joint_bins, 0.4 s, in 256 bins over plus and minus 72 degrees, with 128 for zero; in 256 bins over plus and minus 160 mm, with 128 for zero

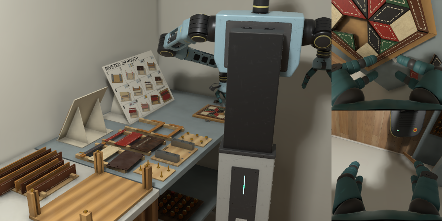R joints 29 86 -41 142 78 -86 -35, 304 -275 195, 0 0 -100, 0 100 0, 112, tips 19 -66 131, 19 66 131, -19 66 131, -19 -66 131. L joints 57 48 -93 108 -123 65 106, 398 147 29, 8 -10 -99, 77 63 0, 34, tips 19 25 110, 19 -25 109, -19 -25 110, -19 25 110. Torso joints 841. Base. Camera -1571 -73 739, 90 25 -35, 27 -96 0

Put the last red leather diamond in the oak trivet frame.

128 128 128 128 128 128 128 255 128 128 128 128 128 128 128 128 128 128 128 128 129 114 136 100 126 124 154 78 128 128 128 128 128 128 128 128 128 128 128 128 128 128 128 128
